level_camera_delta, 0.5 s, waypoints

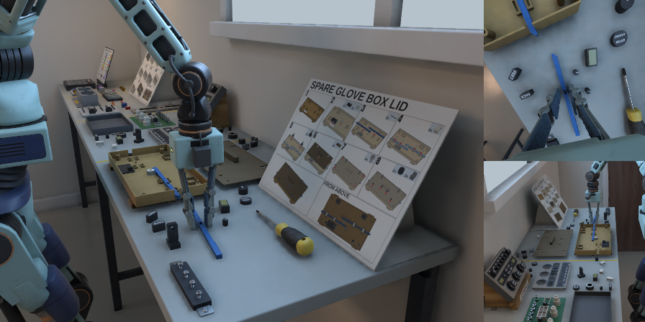R -92 399 789, 0 100 0, 94 0 34, 22. Base. Camera 422, 0 33 94, 100 1 0

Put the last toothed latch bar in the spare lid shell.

R500500500500500500478 B500500500
